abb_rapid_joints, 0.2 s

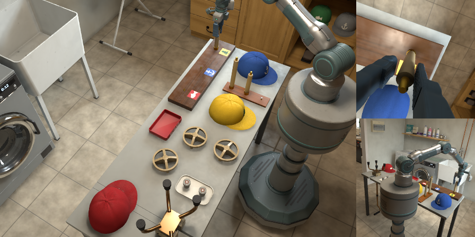R joints 12 64 62 0 55 154, 726 -143 156, -1 0 -100, 26 -97 -1, 34. Torso joints 323. Base. Camera -197 1198 1422, 41 -44 -80, -73 -68 0
MoveAbsJ [11.6,63.8,61.9,0.0,54.7,153.6], vmax, fine, tool0;
g_MoveTo 33.7;
Set_torso [323.4];
Set_base [0.0,0.0,0.0];

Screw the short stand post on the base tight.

MoveAbsJ [11.4,64.2,61.0,0.4,55.0,133.6], vmax, fine, tool0;
g_MoveTo 0.0;
